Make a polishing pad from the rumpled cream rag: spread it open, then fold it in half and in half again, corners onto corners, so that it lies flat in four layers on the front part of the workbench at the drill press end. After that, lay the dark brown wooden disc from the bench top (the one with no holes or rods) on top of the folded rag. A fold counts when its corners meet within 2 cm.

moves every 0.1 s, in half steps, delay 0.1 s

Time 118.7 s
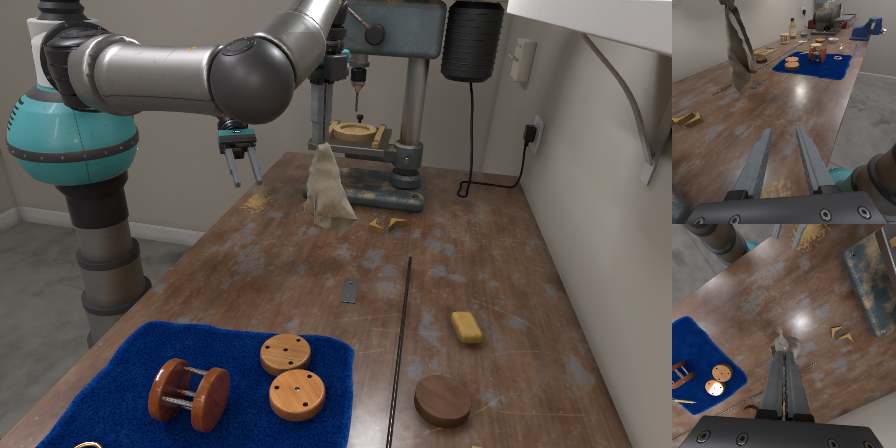C527 R495560438500600500573500568002e478525377 L457596475534547419408500461035e379558557

hold
hold
hold
hold
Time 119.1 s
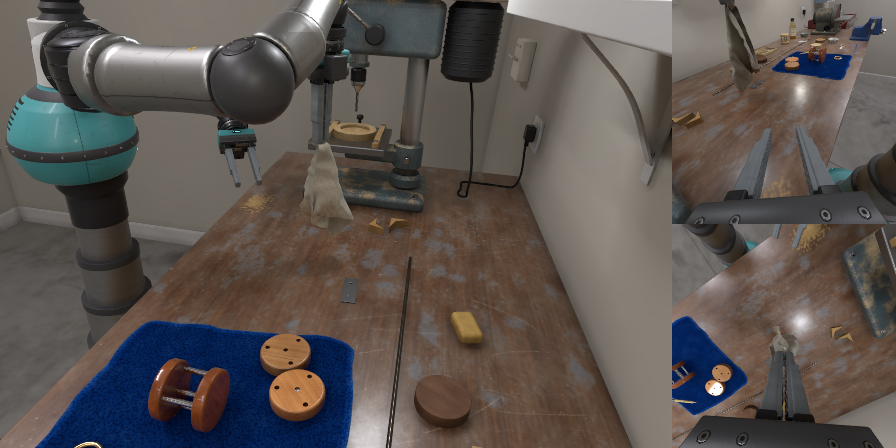C527 R495560438500600500573500568002e478525377 L457596475534547419408500461035e379558557

hold
hold
hold
hold
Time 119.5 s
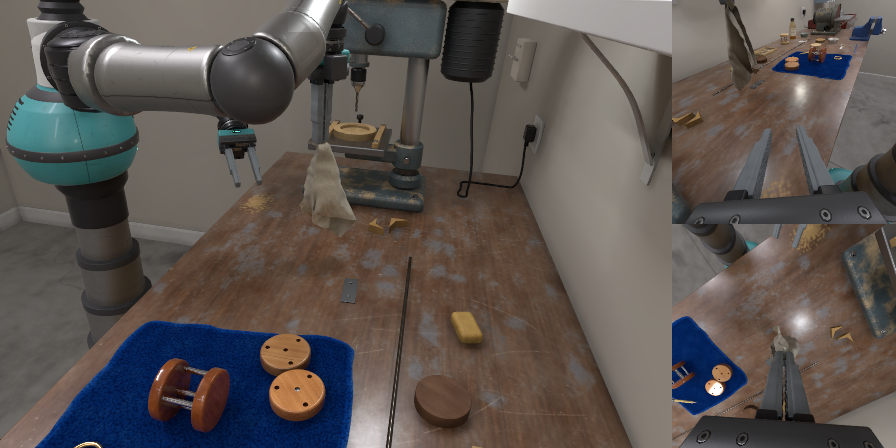C527 R495560438500600500573500568002e478525377 L457596475534547419408500461035e379558557

hold
hold
hold
hold
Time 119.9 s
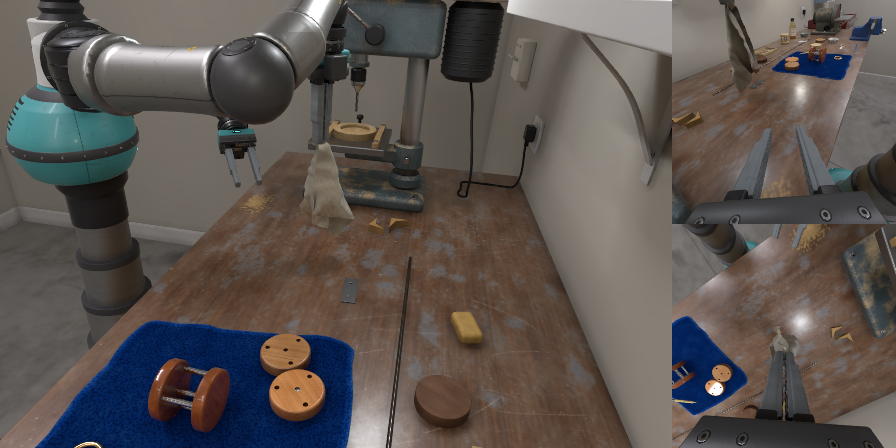C527 R495560438500600500573500568002e478525377 L457596475534547419408500461035e379558557

hold
hold
hold
hold
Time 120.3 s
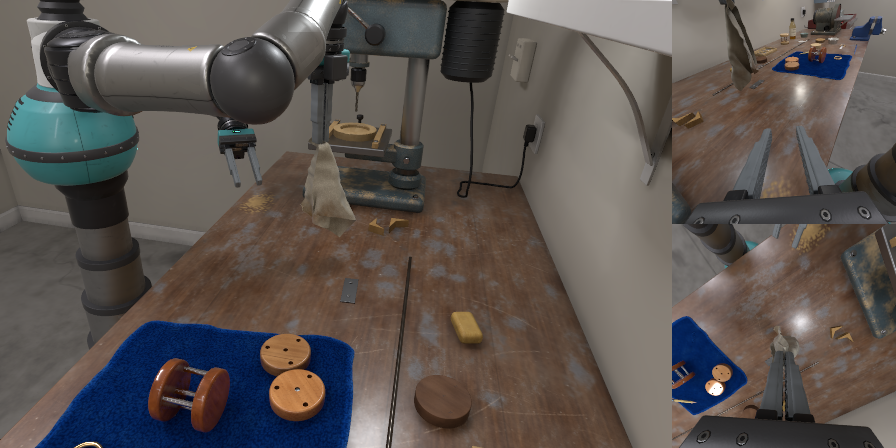C527 R495560438500600500573500568002e478525377 L457596475534547419408500461035e379558557

hold
hold
hold
hold
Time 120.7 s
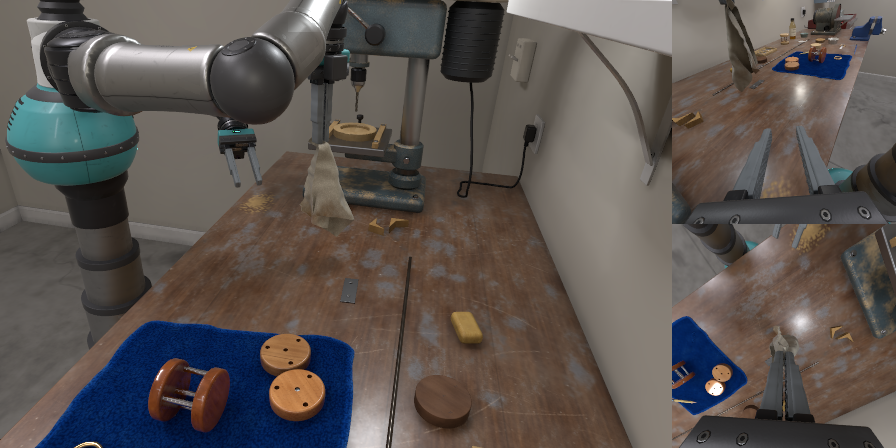C527 R495560438500600500573500568002e478525377 L457596475534547419408500461035e379558557

hold
hold
hold
hold
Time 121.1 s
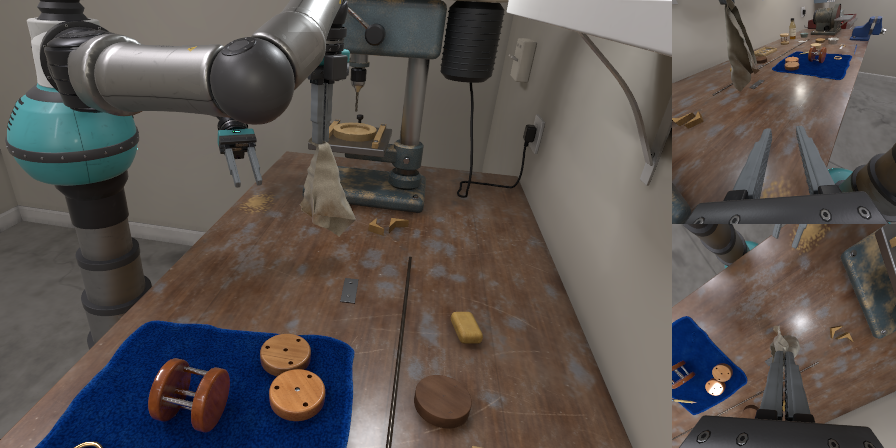C527 R495560438500600500573500568002e478525377 L457596475534547419408500461035e379558557

hold
hold
hold
hold
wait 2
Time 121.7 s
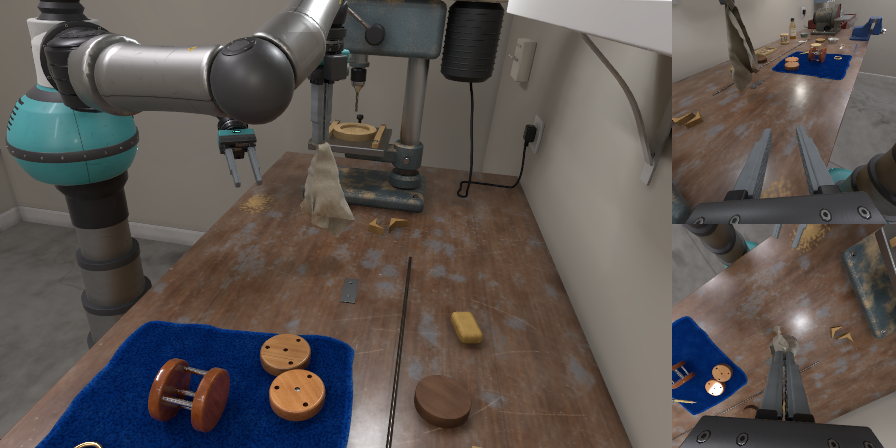C527 R495560438500600500573500568002e478525377 L457596475534547419408500461035e379558557

hold
R500500500500498500500 L503500499498500499505
R500500500500492500500
R500500500502486501500 L506498496496498498500
R500500500502480501500 L510496493495498498500
